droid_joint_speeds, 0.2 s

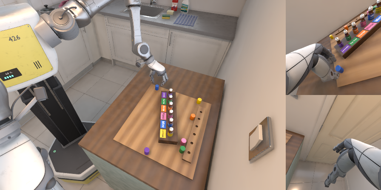R joints 81 37 -47 92 -126 97 -120, 660 -26 327, 0 0 -100, 100 0 0, 104, tips 9 -10 133, 25 112 135, 7 113 135, -11 113 131. L joints 53 114 -117 125 -9 -34 132, 365 590 68, 0 0 -100, -84 -55 0, 38, tips 14 -24 134, 25 -78 135, 7 -78 135, -11 -43 72. Torso joints 812. Base. Camera 843 67 699, -52 44 -73, 64 77 0

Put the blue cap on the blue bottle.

[0.00, 0.00, 0.00, 0.00, 0.00, 0.00, 0.00, 0.00, 0.000, 0.000, 0.000, 0.000, 0.000, 0.000, 0.000, 0.000, 0.000, 0.000, 0.000, 0.000, -0.01, -0.01, -0.01, 0.00, -0.02, -0.01, 0.02, 0.63, 0.000, 0.000, 0.000, 0.000, 0.000, 0.000, 0.000, 0.000, 0.000, 0.000, 0.000, 0.000, 0.000, 0.000, 0.000, 0.00]
